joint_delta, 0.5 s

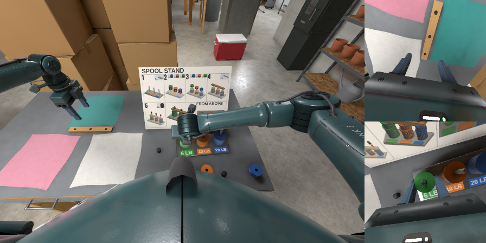R joints 73 18 -103 103 -137 77 95, 444 -16 881, 42 1 -91, 1 -100 -1, 44. L joints 85 57 -97 69 92 -79 -78, 525 435 955, -1 -1 -100, 100 1 -1, 67. Torso joints 466. Base. Head 0 50. Camera 106 0 1389, 64 0 -77, 0 -100 0

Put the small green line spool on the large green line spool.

R489498494488488490500495 L500499500499500500500500 E500499
